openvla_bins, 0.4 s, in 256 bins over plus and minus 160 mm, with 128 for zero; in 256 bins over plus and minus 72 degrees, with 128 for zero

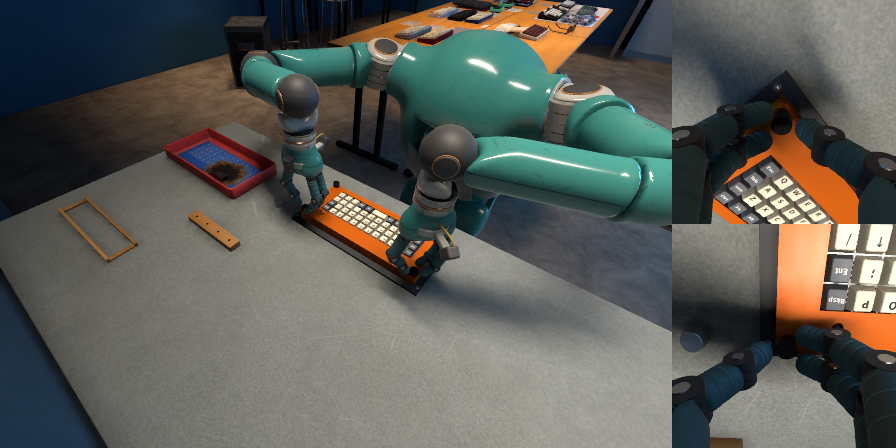R -70 -47 702, -2 72 70, 83 40 -38, 16, tips 0 -17 146, 12 16 147, -12 16 147. L 141 77 578, -1 72 70, -98 12 -14, 16, tips 0 17 145, 12 -16 147, -12 -16 146. Base. Camera 501, 1 -72 -69

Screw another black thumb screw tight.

127 129 127 129 67 68 31 128 128 128 128 128 128 128 128 128 129 129 127 129 66 67 31 128 128 128 128 128 128 128 128 128 128 128 128
